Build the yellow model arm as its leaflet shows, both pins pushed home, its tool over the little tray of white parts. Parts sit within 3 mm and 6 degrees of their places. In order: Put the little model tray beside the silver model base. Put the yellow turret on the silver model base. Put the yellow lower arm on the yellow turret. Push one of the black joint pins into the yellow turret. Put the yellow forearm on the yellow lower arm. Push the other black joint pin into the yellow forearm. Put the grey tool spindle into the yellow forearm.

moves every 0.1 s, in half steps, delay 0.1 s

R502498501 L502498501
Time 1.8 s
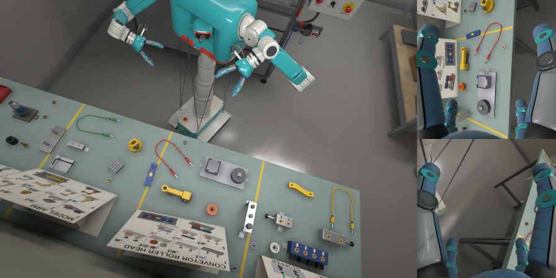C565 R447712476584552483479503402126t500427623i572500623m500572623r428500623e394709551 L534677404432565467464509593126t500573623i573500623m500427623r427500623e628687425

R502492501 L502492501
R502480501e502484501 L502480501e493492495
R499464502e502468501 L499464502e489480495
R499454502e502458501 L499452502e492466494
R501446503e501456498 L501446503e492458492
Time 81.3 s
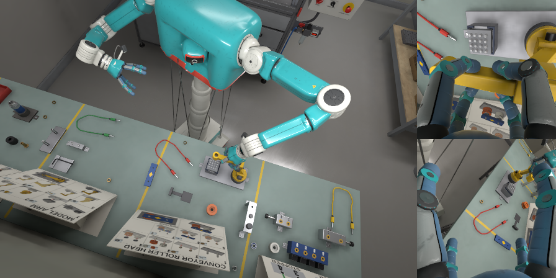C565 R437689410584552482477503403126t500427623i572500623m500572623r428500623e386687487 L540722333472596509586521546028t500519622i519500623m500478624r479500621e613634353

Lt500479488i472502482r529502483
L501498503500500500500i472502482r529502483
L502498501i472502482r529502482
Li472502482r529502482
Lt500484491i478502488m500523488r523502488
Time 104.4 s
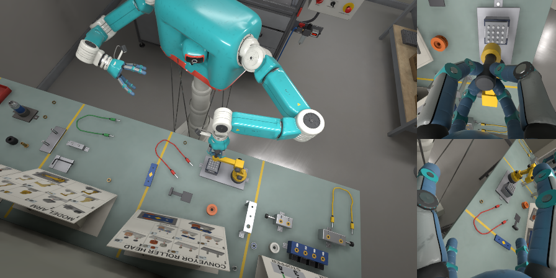C565 R437689410584552482477503403126t500427623i572500623m500572623r428500623e386687487 L526708337502599486454513588017t500515622i515500623m500484622r484500622e598652341

L502526501t499481488m497529480
L502526501t499481488m497529480
L502522501t499481488m497529480
L501514503t499481488m497529480
Lt499481488m497529480
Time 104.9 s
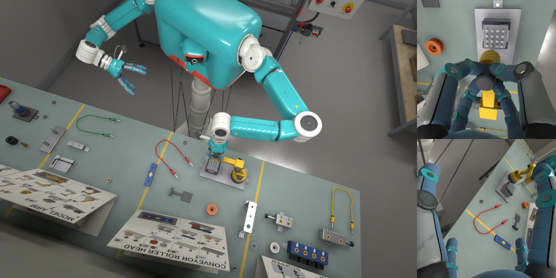C565 R437689410584552482477503403126t500427623i572500623m500572623r428500623e386686487 L526716337502599486454513588017t500515622i515500623m500484622r484500622e598655341

Lt499481488m497529480
L502496501t499481488m497529480
Lt499485492i475500484m498523486r523500487
Lt500495498i491500496m499509497r508500497
Lt500501500i501500500m500499500r499500500
L500496500t500502500i502500500m500498500r498500500
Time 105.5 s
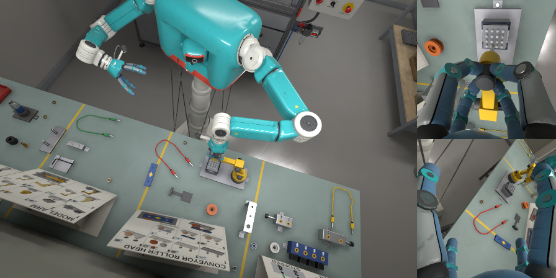C565 R437689410584552482477503403126t500427623i572500623m500572623r428500623e386686487 L526716337502599486454513588018t500515623i515500623m500484622r484500623e598656341

Lt500503499i503500499m500497499r497500499
Lt500504499i503500499m500497499r497500499
L501494503t500512500i513500500m500488500r488500500
L501482503t500519501i521500501m500480501r480500501
L500468500t500525501i526500501m500474501r475500501
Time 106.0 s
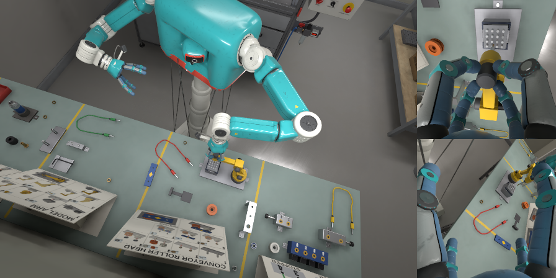C565 R437689410584552482477503403126t500427623i572500623m500572623r428500623e386686487 L526715337502599486454513588030t500522622i521500622m500478622r479500622e598656341

L497458497501500503500m500481500
L491452492500500504500m500489500
L469446476499500508500
L445444461496500514500
L429450463488502519500
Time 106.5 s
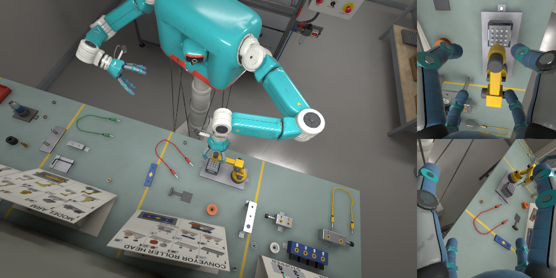C565 R437689411584552482477503403126t500427623i572500623m500572623r428500623e386686487 L523704334498599486453512588079t500546623i546500624m500454623r454500623e596651340

L426456471480504522500r499500500
L439462481481504518500
L457470488486502513500
L478482495491500507500
hold
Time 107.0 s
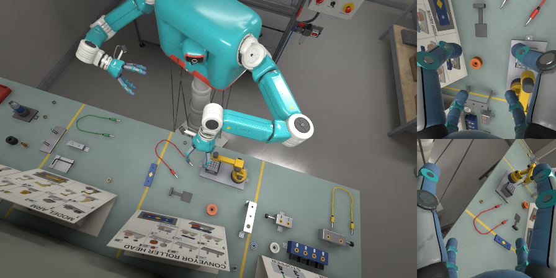C565 R437689411584552482477503403126t500427623i572500623m500572623r428500623e386686487 L505694326482595473453516587080t500547623i546500623m500454623r454500623e587653336

hold
hold
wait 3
L503498503
hold
hold
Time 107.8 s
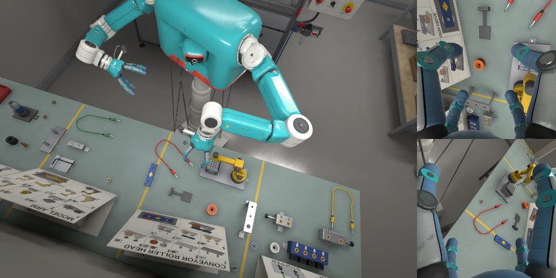C565 R437689410584552482477503403126t500427623i572500623m500572623r428500623e386686487 L505693326481594472453517587080t500547623i546500623m500454623r453500623e586653336

hold
hold
hold
hold
hold
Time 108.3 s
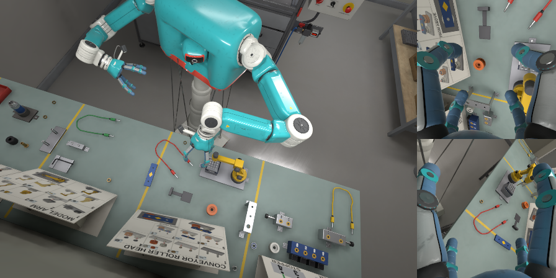C565 R437689410584552482477503403126t500427623i572500623m500572623r428500623e386686487 L505693326481594472453517587080t500547623i546500623m500454623r453500623e586653336

hold
hold
hold
hold
hold
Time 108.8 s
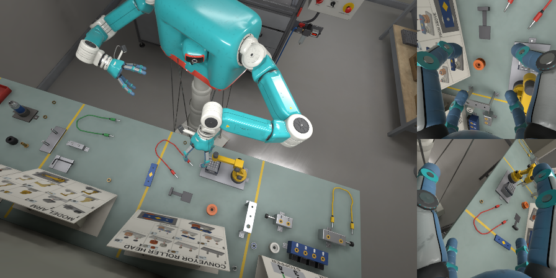C565 R437689410584552482477503403126t500427623i572500623m500572623r428500623e386686487 L505693326481594472453517587080t500547623i546500623m500454623r453500623e586653336

done
